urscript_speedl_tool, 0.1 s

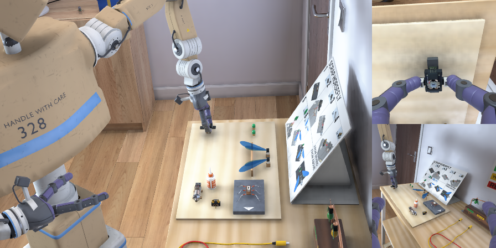R -296 701 871, 73 7 68, 68 -15 -72, 126, tips 0 -74 146, 0 74 147. L -16 990 1518, 21 98 -2, 11 0 99, 32, tips 0 24 145, 0 -24 146. Base. Camera 1030, -5 54 84, 100 10 0

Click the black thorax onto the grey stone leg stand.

speedl(in_tool([0.001, -0.001, 0.005, 0.00, 0.00, 0.00]), a=5) # right
rq_move(0) # right
set_thumb([0.000, 0.000, 0.000]) # right
set_index([0.000, 0.000, 0.000]) # right
speedl(in_tool([-0.021, 0.004, -0.095, 0.00, 0.00, 0.00]), a=5) # left
rq_move(220) # left
set_thumb([0.000, 0.000, 0.000]) # left
set_index([0.000, 0.000, 0.000]) # left
set_base([0.000, 0.000, 0.00])
